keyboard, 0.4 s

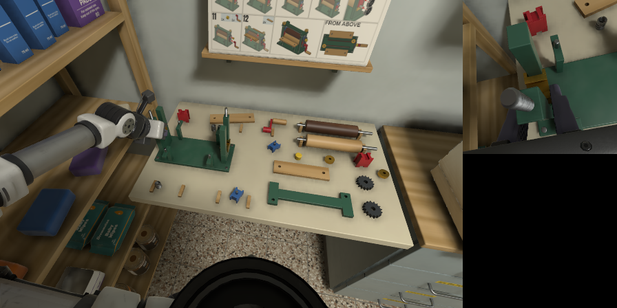R -229 506 519, 12 77 63, 98 0 -18, 25. Base. Head 10 50. Camera 605, 0 76 65, 100 0 0

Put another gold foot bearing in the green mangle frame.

> d1 f22 w1 z15
